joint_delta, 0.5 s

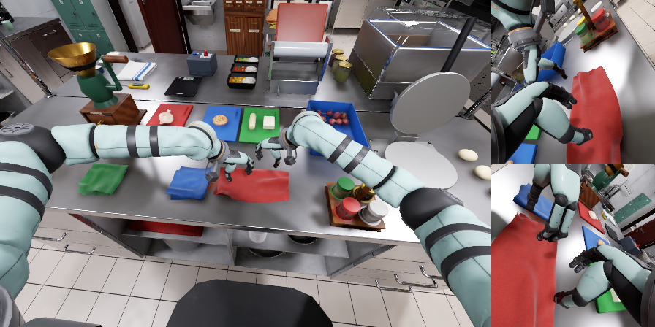R joints 58 31 -48 85 83 -73 16, 534 -22 939, 0 0 -100, 53 85 0, 49, tips 13 8 104, 18 70 105, 3 70 105. L joints 73 54 -78 108 81 -49 32, 462 66 944, -1 0 -100, -54 84 1, 50, tips 13 -8 104, 18 -70 105, 4 -70 105. Torso joints 299. Base. Head 6 46. Camera 110 8 1423, 64 7 -77, 10 -100 -1

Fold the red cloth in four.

R526443506387631478250500t500500500i500500500m500500500 L498457499446665518205500t500500500i500500500m500500500 B500500500 E501500
